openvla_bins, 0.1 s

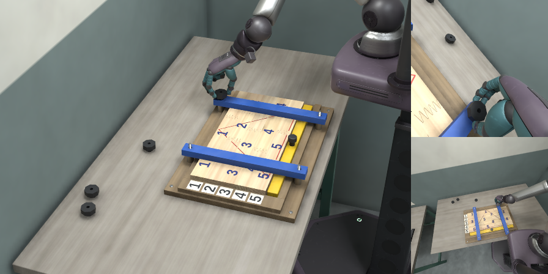R 46 -137 2012, 2 81 59, -100 1 2, 29, tips 7 22 123, 25 65 125, 7 68 125, -10 43 56, -22 42 51. Base. Camera 1148, -2 -81 -59

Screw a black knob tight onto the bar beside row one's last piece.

128 128 128 128 128 128 82 125 122 128 128 131 128 129 131 128 128 128 128 128 128 128 128 128 128
